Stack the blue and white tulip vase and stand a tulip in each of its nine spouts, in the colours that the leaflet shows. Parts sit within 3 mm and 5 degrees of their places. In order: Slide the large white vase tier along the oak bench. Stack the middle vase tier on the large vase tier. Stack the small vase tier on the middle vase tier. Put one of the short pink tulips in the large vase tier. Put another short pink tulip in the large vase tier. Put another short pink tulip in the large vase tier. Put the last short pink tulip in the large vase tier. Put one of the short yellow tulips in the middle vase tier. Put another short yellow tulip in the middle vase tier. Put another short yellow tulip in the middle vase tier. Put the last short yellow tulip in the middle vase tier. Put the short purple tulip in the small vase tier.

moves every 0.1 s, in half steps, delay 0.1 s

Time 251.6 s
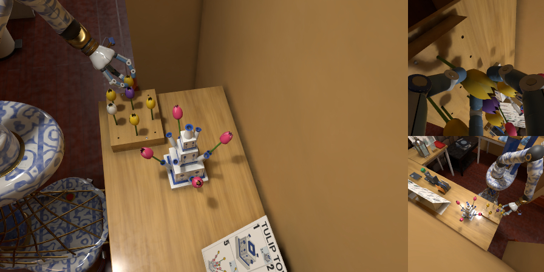C559 R448718438569570480549435442032t500477647i521512647m478512647e398606407

R501462498
R501444498
R502430501
R517426498497500501500
R541432492495498502500
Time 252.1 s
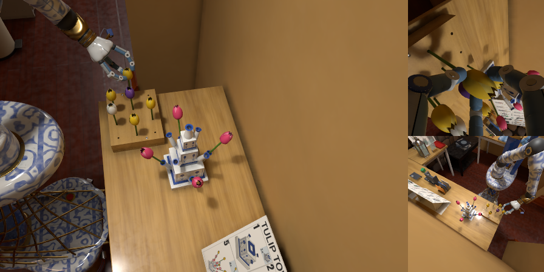C559 R448704438569570480550435443032t500478647i521512647m478512646e395597398

R565444490493496505500
R584456489489496508500
R594460487489496508500
R594462487490496506500t500505498i494496498m505497498
R594460487490494506500t500504498
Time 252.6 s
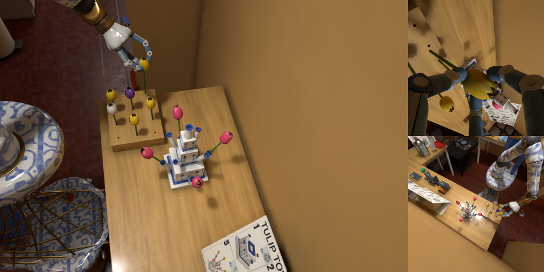C559 R469690434565572476556434450032t500478647i521512647m478512646e402595391

R594460487489494508500
R592460482489494508500i495497498m504498498
R590462476490494506500e542516482
R584460466490494506500
R581460455489494508500m505498499
